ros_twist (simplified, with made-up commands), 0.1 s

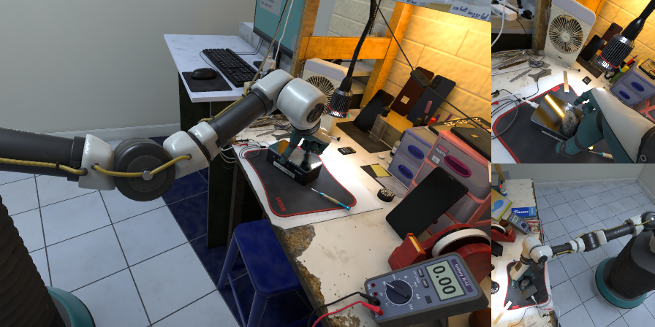R 645 -590 60, 8 19 -98, 92 -39 0, 57, tips 17 -2 124, 15 95 125, 7 44 68, -10 42 59, -22 40 53. Camera 9 -711 467, 75 31 -58, 44 -89 9

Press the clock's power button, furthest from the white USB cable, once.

twist: {linear: {x: -0.003, y: -0.005, z: -0.025}, angular: {x: -0.11, y: 0.06, z: -0.06}}
gripper: {position: 0.061}
thumb: {thumb_x: -0.013, thumb_y: -0.013, thumb_z: -0.004}
index: {index_x: 0.000, index_y: 0.000, index_z: 0.000}
middle: {middle_x: 0.000, middle_y: -0.005, middle_z: 0.019}
ring: {ring_x: 0.000, ring_y: 0.000, ring_z: 0.000}
little: {little_x: 0.002, little_y: -0.013, little_z: 0.008}
